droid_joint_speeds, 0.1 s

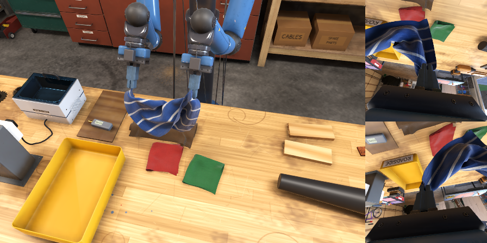R joints -10 18 126 -10 -107 9, 572 -166 1197, 61 -7 -79, 10 100 -1, 2. L joints -22 23 117 -10 -103 11, 592 46 1197, 62 -6 -79, 9 100 -1, 2. Torso joints 808. Camera 1181 131 1799, -61 -13 -78, -16 99 -4

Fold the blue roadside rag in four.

[-0.01, -0.02, 0.06, -0.01, -0.03, 0.00, 1.00, -0.01, -0.02, 0.06, -0.01, -0.03, 0.00, 1.00, 0.000]
